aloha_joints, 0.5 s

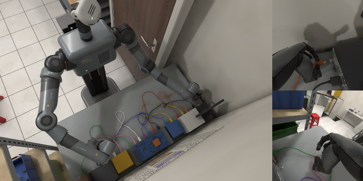R joints 73 52 -87 69 -94 104 12, 530 -281 126, 15 -20 -97, -91 -41 -6, 10, tips 17 28 107, 26 65 109, 6 44 75, -13 40 66. L joints 30 19 23 57 -16 -74 92, 605 560 42, 34 -16 -93, 21 -95 24, 0, tips 16 -34 108, 25 -56 110, 6 -45 63, -14 -43 56. Torso joints 766. Base. Camera 674 -149 1342, -26 25 -93, 53 84 7
[0.523, 0.325, 0.408, 0.991, -0.286, -1.294, 1.612, 0.00, 0.016, -0.034, 0.108, 0.025, -0.056, 0.110, 0.006, -0.045, 0.063, -0.014, -0.043, 0.056, 1.270, 0.904, -1.519, 1.205, -1.635, 1.819, 0.211, 0.10, 0.017, 0.028, 0.107, 0.026, 0.065, 0.109, 0.006, 0.044, 0.075, -0.013, 0.040, 0.066, 0.766, 0.000, 0.000, 0.000]

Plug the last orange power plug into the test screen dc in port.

[0.581, 0.346, 0.391, 0.884, -0.284, -1.247, 1.642, 0.00, 0.020, -0.046, 0.102, 0.024, -0.042, 0.100, 0.006, -0.046, 0.062, -0.014, -0.043, 0.056, 1.270, 0.905, -1.519, 1.207, -1.635, 1.819, 0.212, 0.11, 0.017, 0.028, 0.108, 0.025, 0.065, 0.108, 0.006, 0.044, 0.075, -0.013, 0.041, 0.066, 0.766, 0.000, 0.000, 0.000]
